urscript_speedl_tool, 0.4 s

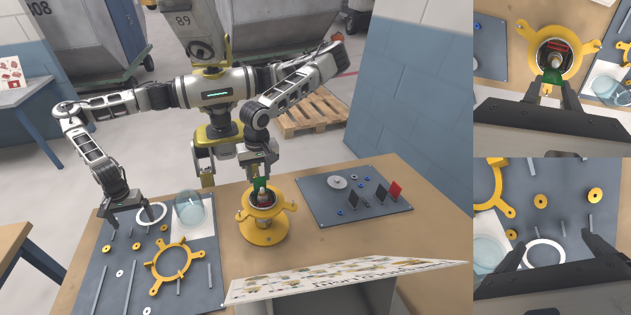R -414 625 473, 3 100 -9, -99 1 -16, 110. L 19 487 504, 1 100 0, -99 1 -16, 39. Base. Camera 676, -6 63 78, 100 10 0

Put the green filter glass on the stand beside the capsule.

speedl(in_tool([0.000, 0.000, 0.000, 0.00, 0.00, 0.00]), a=5) # right
rq_move(0) # right
speedl(in_tool([-0.001, -0.001, 0.007, 0.00, 0.00, 0.00]), a=5) # left
rq_move(188) # left
set_base([0.000, 0.000, 0.000])
